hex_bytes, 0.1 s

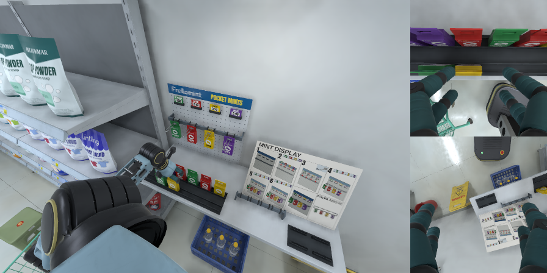R 349 170 22, 0 100 0, -70 0 71, 112, tips 19 -66 131, 19 66 131, -19 66 131, -19 -66 131. L -155 602 434, 14 95 28, 91 -1 -43, 61, tips 19 39 131, 19 -39 131, -19 -38 131, -19 38 131. Base. Head 45 40. Camera 762, 0 64 77, 100 0 0

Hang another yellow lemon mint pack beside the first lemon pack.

8008008008008008000008008008008008008008008008008008008007B47CE813800800800732800800800800800800800800800800800800800800800800800
